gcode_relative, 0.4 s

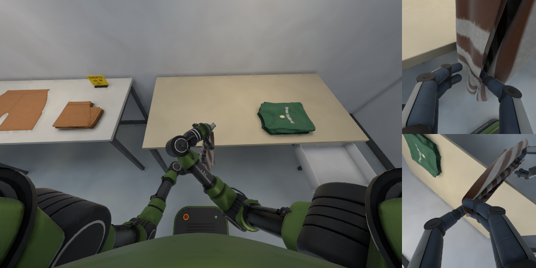R 489 -39 1132, 56 -34 -76, -39 70 -60, 0, tips 0 -8 143, 12 -2 144, -12 3 146. L 489 7 799, 73 -37 -57, -49 -87 -8, 25, tips 0 21 145, 12 -20 147, -12 -20 146. Base. Head 0 57. Camera 102 1 1714, 54 0 -84, 0 -100 0

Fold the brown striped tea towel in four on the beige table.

T2 G91 G1 X-2.3 Y0.4 Z0.5 A0.0 B0.0 C0.0 S34.7
T2 M100 (thumb) 0.0 4.1 0.0
T2 M100 (index) 0.0 -4.3 0.0
T2 M100 (middle) 0.0 -3.8 0.0
